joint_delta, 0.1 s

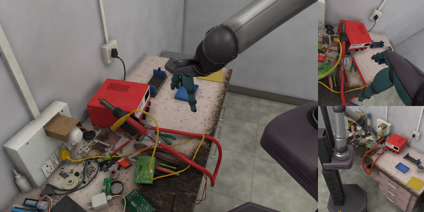R joints -68 12 -4 120 -51 43 101, 319 316 297, 0 0 -100, 100 0 0, 96, tips 15 -12 123, 21 106 124, 4 106 125, -13 107 122, -28 104 102. Torso joints 739. Camera -163 603 721, 71 -31 -64, -40 -91 -1

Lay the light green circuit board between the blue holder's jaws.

R500506500502493494509500 T476
